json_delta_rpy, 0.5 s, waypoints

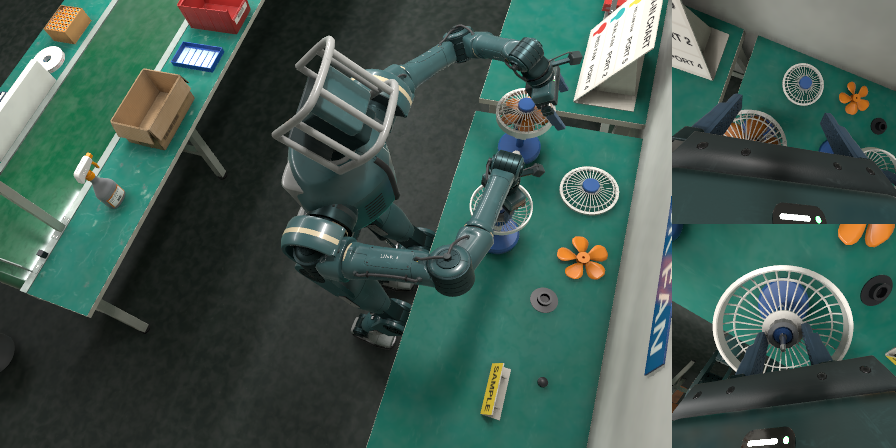R 404 84 167, 0 0 -100, 77 -63 0, 48. L 489 349 275, 50 6 -86, 11 -99 0, 110. Base. Camera 466 -595 1463, -32 36 -88, 92 34 -20

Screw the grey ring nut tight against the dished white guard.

{"right": {"position": {"x": -0.1, "y": 0.0, "z": -0.4}, "rotation": {"roll": 0.0, "pitch": 0.0, "yaw": 63.3}}, "left": {"position": {"x": 0.1, "y": 0.0, "z": 0.0}}}
